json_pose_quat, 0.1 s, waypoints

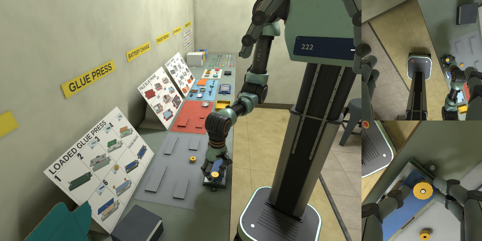R 431 -239 61, 0 -1 -100, 93 -37 0, 34, tips 0 -26 146, 12 25 146, -12 25 147. L 623 -15 590, 0 0 -100, 0 -100 0, 126, tips 0 75 145, 12 -74 147, -12 -74 147. Base. Camera 953 44 663, -65 -56 -51, -63 78 -5
{"right": {"position": [0.431, -0.239, 0.061], "rotation": [0.002, 0.827, 0.563, -0.002], "gripper": 0.034, "thumb": [0.000, -0.026, 0.146], "index": [0.012, 0.025, 0.146], "middle": [-0.012, 0.025, 0.147]}, "left": {"position": [0.623, -0.015, 0.590], "rotation": [0.001, -1.000, 0.000, 0.000], "gripper": 0.126, "thumb": [0.000, 0.075, 0.145], "index": [0.012, -0.074, 0.147], "middle": [-0.012, -0.074, 0.147]}, "base": [0.000, 0.000, 0.000]}

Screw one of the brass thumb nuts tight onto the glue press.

{"right": {"rotation": [0.002, 0.669, 0.743, -0.001], "gripper": 0.019, "thumb": [0.000, -0.020, 0.145], "index": [0.012, 0.014, 0.146], "middle": [-0.012, 0.014, 0.147]}, "left": {"position": [0.622, -0.015, 0.591]}}
